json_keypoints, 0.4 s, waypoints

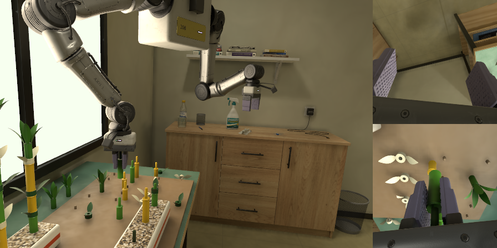R 112 -401 150, 0 -1 -100, -76 -65 0, 17. L 273 264 309, 0 0 -100, 0 -100 0, 94. Base. Camera 758 -923 441, -58 79 -18, 80 60 4
{"right": {"points": [111.0, -400.5, 270.1, 125.4, -389.1, 150.1, 97.7, -413.1, 150.1]}, "left": {"points": [273.1, 263.7, 429.0, 273.1, 206.7, 309.0, 273.1, 320.7, 309.0]}, "base": [0.0, 0.0, 0.000]}

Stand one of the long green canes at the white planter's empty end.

{"right": {"points": [236.8, -482.9, 285.1, 244.8, -476.7, 165.1, 229.4, -489.5, 165.1]}, "left": {"points": [273.3, 263.5, 428.8, 273.3, 206.5, 308.7, 273.3, 320.5, 308.8]}}
